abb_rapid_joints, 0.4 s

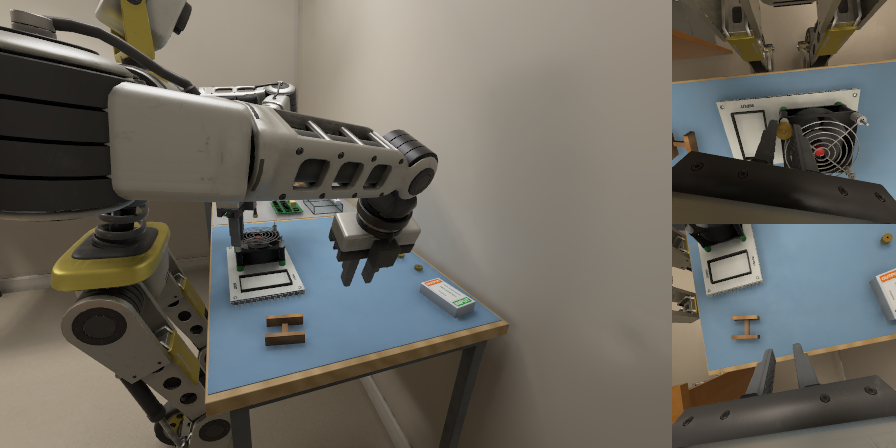R joints 93 84 -101 106 -68 75 -74, 370 -342 153, -1 41 -91, 100 2 -1, 26. L joints 97 -1 -111 127 -97 69 -70, 198 -26 97, 0 0 -100, 30 95 0, 19. Torso joints 431. Base. Camera 190 -723 399, 32 88 -36, 94 -33 5
T_ROB_R: MoveAbsJ [93.2,84.0,-101.0,106.0,-68.4,74.9,-73.8], vmax, fine, tool0;
T_ROB_R: g_MoveTo 25.6;
T_ROB_L: MoveAbsJ [96.7,-0.9,-110.9,126.6,-97.2,69.1,-69.8], vmax, fine, tool0;
T_ROB_L: g_MoveTo 19.3;
Set_torso [431.4];
Set_base [0.0,0.0,0.0];

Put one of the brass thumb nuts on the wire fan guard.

T_ROB_L: MoveAbsJ [98.8,-1.7,-112.0,126.5,-96.1,66.8,-120.0], vmax, fine, tool0;
T_ROB_L: g_MoveTo 0.3;
